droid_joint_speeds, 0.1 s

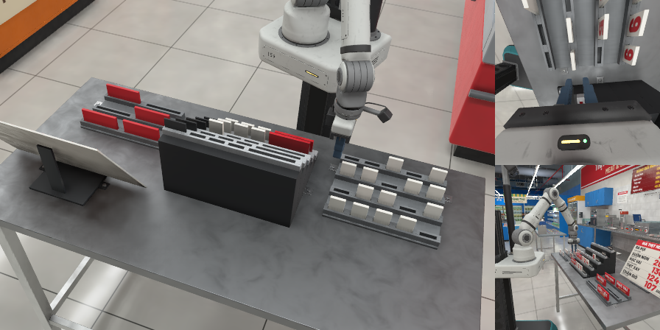R joints -46 35 109 -1 36 117, 416 365 98, 1 -1 -100, 94 34 1, 20. Torso joints 533. Base. Camera 1303 768 957, -56 -44 -70, -64 77 3

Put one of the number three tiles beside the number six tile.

[-0.16, 0.17, -0.09, 0.00, -0.08, 0.17, 0.82, 0.000, 0.000, 0.000, 0.00]
